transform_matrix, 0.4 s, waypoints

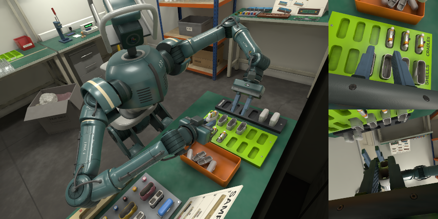R 394 10 138, 2 94 -35, -100 2 -1, 17. L 440 144 112, 1 -70 -72, -100 0 -2, 31. Base. Camera 667 -430 643, -59 50 -63, 73 67 -15
right matrix: 0.004 -1.000 0.018 0.394 -0.347 0.015 0.938 0.010 -0.938 -0.010 -0.347 0.138; gripper: 0.017
left matrix: -0.013 -1.000 0.010 0.440 -0.717 0.003 -0.697 0.144 0.697 -0.016 -0.717 0.112; gripper: 0.031
base: 0.000 0.000 0.000

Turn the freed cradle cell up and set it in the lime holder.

right matrix: 0.001 -1.000 0.018 0.394 -0.347 0.017 0.938 0.010 -0.938 -0.007 -0.347 0.138; gripper: 0.000
left matrix: -0.025 -1.000 -0.004 0.393 -0.532 0.017 -0.847 0.067 0.846 -0.019 -0.532 0.191
